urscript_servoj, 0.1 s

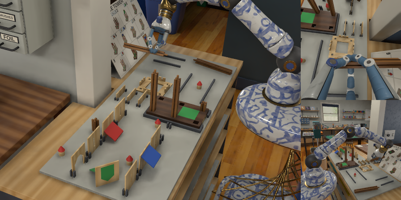R joints -2 48 -27 69 57 87 -11, 625 28 155, 3 64 -77, 92 -32 -23, 10, tips 0 -4 146, 5 4 147, -24 14 146. Torso joints 528. Base. Camera 37 1525 991, 30 -77 -57, -92 -40 4
servoj([-0.0262, 0.8372, -0.4703, 1.2065, 1.0009, 1.5144, -0.1834])
rq_move(238)
set_thumb([0.000, -0.004, 0.146])
set_index([0.005, 0.004, 0.147])
set_middle([-0.024, 0.014, 0.146])
set_torso([0.528])
set_base([0.000, 0.000, 0.0000])

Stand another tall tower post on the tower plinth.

servoj([-0.0310, 0.8188, -0.4721, 1.3047, 1.1309, 1.5735, 0.0780])
rq_move(230)
set_thumb([0.000, 0.018, 0.132])
set_index([-0.022, -0.013, 0.123])
set_middle([0.002, -0.001, 0.131])
set_base([0.000, 0.000, -0.0002])
